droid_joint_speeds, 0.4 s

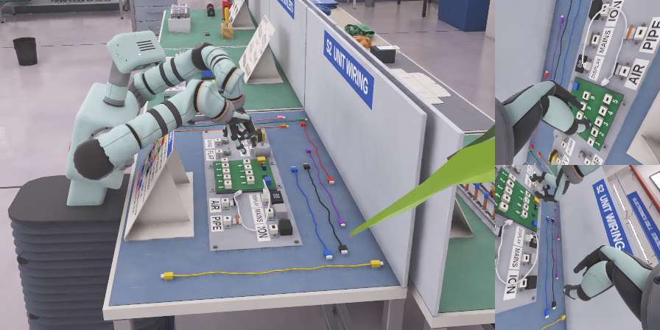R joints 105 117 -61 117 134 -69 -1, 486 -346 1073, 32 -13 -94, 68 72 13, 17, tips 13 19 104, 12 60 105, 6 36 62. L joints 135 25 -83 80 149 -121 100, 458 -64 986, -42 39 -82, -83 20 52, 14, tips 13 -20 104, 13 -56 105, 5 -36 62. Torso joints 121. Base. Camera 373 -1736 1660, 7 91 -42, 100 -9 -2

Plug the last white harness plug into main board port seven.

[-0.01, -0.01, -0.01, 0.00, -0.02, 0.01, 0.00, 0.79, 0.000, 0.000, 0.000, 0.000, 0.000, 0.000, 0.000, 0.000, 0.000, -0.33, -0.45, 0.00, 0.20, -1.28, 0.38, -0.12, 0.82, -0.003, 0.005, 0.001, -0.001, -0.006, 0.000, 0.000, 0.000, 0.000, 0.003, 0.000, 0.000, 0.000]
